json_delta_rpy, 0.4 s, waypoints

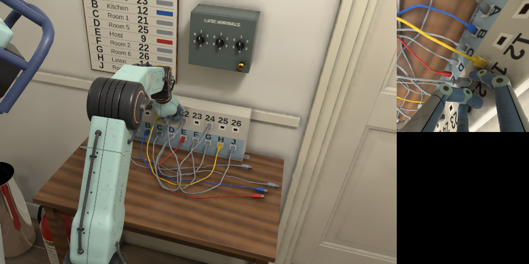R 617 38 144, 46 -1 -89, 89 -1 46, 32, tips 0 26 108, 20 11 146, -20 11 146. Base. Camera -409 -289 843, 80 17 -57, 24 -97 6

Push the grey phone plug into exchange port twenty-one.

{"arm": {"position": {"x": -15.7, "y": -2.5, "z": -1.6}, "thumb": {"thumb_x": 0.0, "thumb_y": 0.0, "thumb_z": 2.4}, "index": {"index_x": 0.0, "index_y": 0.9, "index_z": 1.2}, "middle": {"middle_x": 0.1, "middle_y": 0.1, "middle_z": 1.2}}, "base": {"forward": 0.2, "left": 0.0, "turn_left": 0.0}}
